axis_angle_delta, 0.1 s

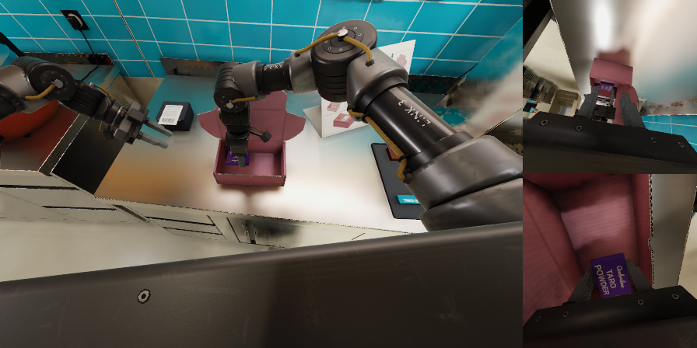R 522 16 86, 0 -1 -100, -99 14 0, 55. L 553 255 177, -10 -70 -70, 99 -14 0, 39. Base. Camera 116 -5 653, 50 -6 -86, -11 -99 0

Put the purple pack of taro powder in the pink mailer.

right position: 0.1 -0.2 -4.8; rotation: 0.97 -0.25 -0.06 0.3; gripper: 4.5
left position: 0.0 -0.1 0.0; rotation: 0.85 0.50 -0.19 0.1
base: 0.0 0.0 0.0
